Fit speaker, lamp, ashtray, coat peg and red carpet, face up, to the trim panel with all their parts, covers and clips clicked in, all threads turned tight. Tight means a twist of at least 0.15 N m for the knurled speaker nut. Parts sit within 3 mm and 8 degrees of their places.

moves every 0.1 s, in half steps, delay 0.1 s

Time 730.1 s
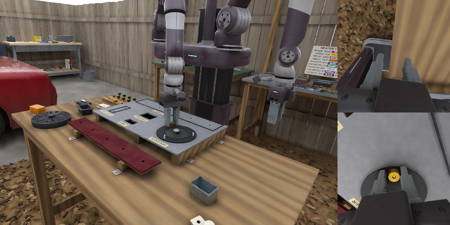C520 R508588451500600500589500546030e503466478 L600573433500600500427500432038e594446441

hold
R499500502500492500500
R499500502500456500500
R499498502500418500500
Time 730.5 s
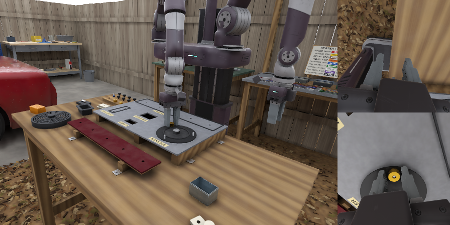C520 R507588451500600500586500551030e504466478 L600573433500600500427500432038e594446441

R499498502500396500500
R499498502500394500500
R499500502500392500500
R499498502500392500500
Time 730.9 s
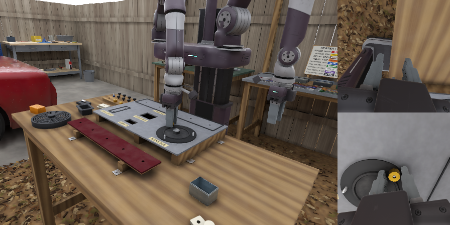C520 R507588451500600500520500598030e504466478 L600573433500600500427500432038e594446441

R499498502500392500500
R499498502500392500500
R499500504500394500500
R499500504500394500500
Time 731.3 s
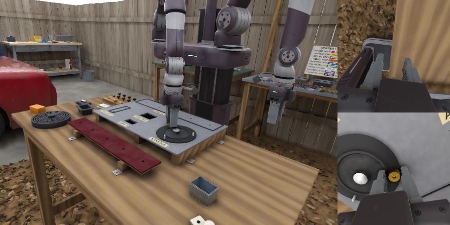C520 R507588451500600500445500583030e504466478 L600573433500600500427500432038e594446441

R499498502500392500500
R500498500500392500500
R499498502500392500500
R499498502502392501500
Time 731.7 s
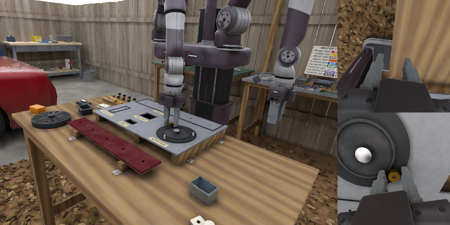C520 R507588451500600500402500520030e504466478 L600573433500600500427500432038e594446441

R499498502500392500500
R501500503500392500500
R499500504500392500500
R499498502500394500500
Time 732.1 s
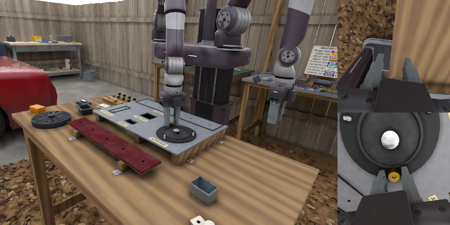C520 R508588451500600500412500453030e504466478 L600573433500600500427500432038e594446441

R499498502500394500500
R499498502500394500500
R499500502500392500500
R499500502500392500500
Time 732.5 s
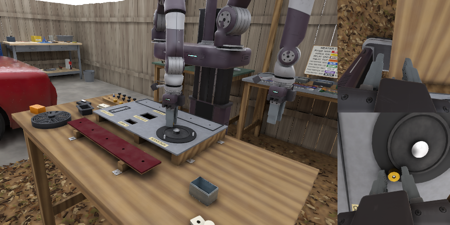C520 R508588451500600500470500405030e504466478 L600573433500600500427500432038e594446441

R499498502500392500500
R499498502500394500500
R499498502500392500500
R499498502500392500500
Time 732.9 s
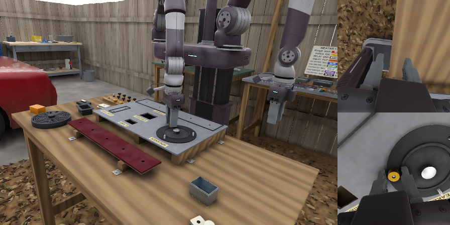C520 R508588451500600500555500417030e504466478 L600573433500600500427500432038e594446441

R499498502500394500500
R499500502500402500500
R499500502500436500500
hold
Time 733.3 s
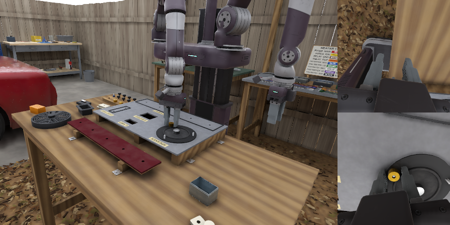C520 R508588451500600500595500468030e504466478 L600573433500600500427500432038e594446441

hold
hold
R499498504500500500471
hold
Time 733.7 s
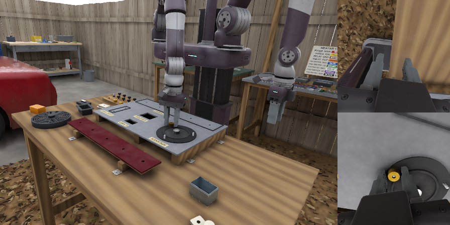C520 R508588451500600500595500470019e504466478 L600573433500600500427500432038e594446441

hold
hold
R499498502500524500500
R499498502500566500500
R499498502498596499500
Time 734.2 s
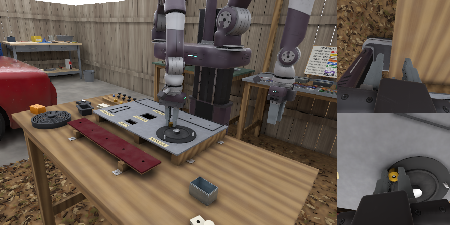C520 R508588451500600500591500458019e504466478 L600573433500600500427500432038e594446441

R499498502498604499500
R499498502500606500500
R499498502500608500500
R499498502500606500500
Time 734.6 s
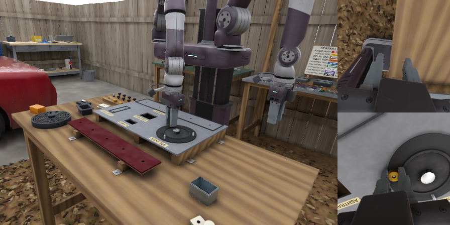C520 R507588451500600500536500407019e504466478 L600573433500600500427500432038e594446441

R499498502500608500500
R499498502500608500500
R499498502500606500500
R499498502500606500500
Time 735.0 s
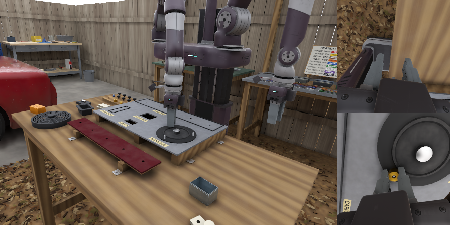C520 R507588451500600500459500409019e504466478 L600573433500600500427500432038e594446441

R499498502500608500500
R499498502500606500500
R499498502500606500500
R499498502500608500500
